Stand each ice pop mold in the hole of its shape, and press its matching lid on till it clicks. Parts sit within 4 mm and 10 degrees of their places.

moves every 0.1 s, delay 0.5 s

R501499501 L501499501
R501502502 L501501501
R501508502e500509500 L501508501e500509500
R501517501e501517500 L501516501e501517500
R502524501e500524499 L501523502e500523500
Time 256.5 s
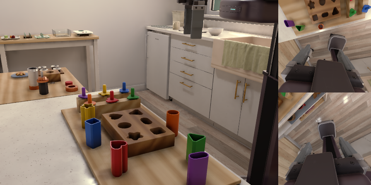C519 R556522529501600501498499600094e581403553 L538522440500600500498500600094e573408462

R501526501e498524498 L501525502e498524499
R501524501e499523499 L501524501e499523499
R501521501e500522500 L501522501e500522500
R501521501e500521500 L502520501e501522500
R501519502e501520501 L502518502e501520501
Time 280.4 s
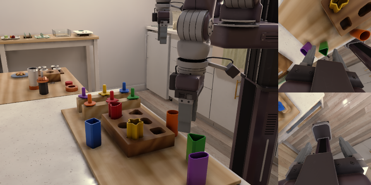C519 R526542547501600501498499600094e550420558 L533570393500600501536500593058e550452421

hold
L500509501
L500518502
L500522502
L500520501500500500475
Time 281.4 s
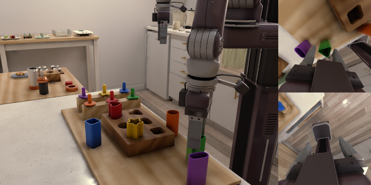C519 R526542547501600501498499600094e550420558 L536581392500600500536500593056e549460417

L498480503500494500504
L494474512500488500500
L489473521500484500500
L484479529500481500500
L481486532500479500500
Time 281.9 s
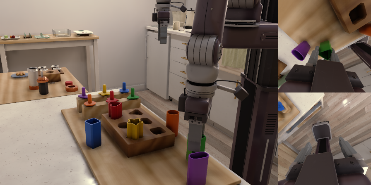C519 R526542547501600501498499600094e550420558 L536581392500600500534500594038e549460417

L479492534501478500500
L479495535501478500500
L479496536501477500500
L479496535500477501500
L479496536501477501500
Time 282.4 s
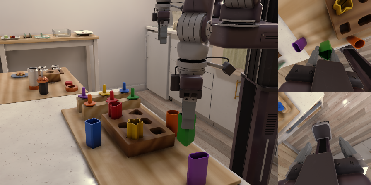C519 R526542547501600501498499600094e550420558 L529570403500600499506501600038e546449427

L479496536501477501500
L480496536501477500500
L480496535500477500500
L479496535500478500500
L479497536501479501500
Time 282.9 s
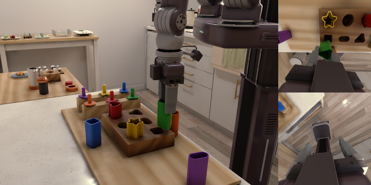C519 R526542547501600501498499600094e550420558 L518568420500600499465501594038e537446438

L479498536501480501500
L480501534501481501500
L485507526501486500500
L491511517500491500500
L496508508
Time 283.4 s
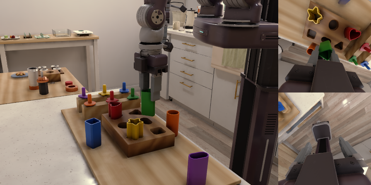C519 R526542547501600501498499600094e550420558 L506567438501600499431501573038e530445451

L499503503
hold
hold
L500503500
L499506500500500501500
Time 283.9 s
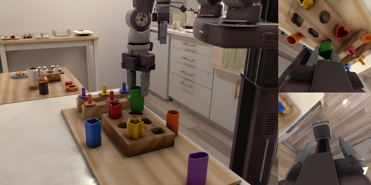C519 R526542547501600501498499600094e550420558 L499570449501600499417501556038e524448458

L499509501
L500510501
L501512501
L501515500
L501513500
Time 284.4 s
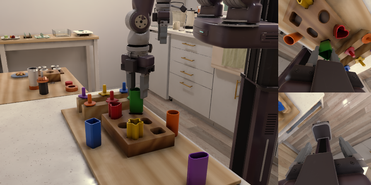C519 R526542547501600501498499600094e550420558 L499572449500600500417500556038e523450458

L501510500
L501504501
hold
hold
hold
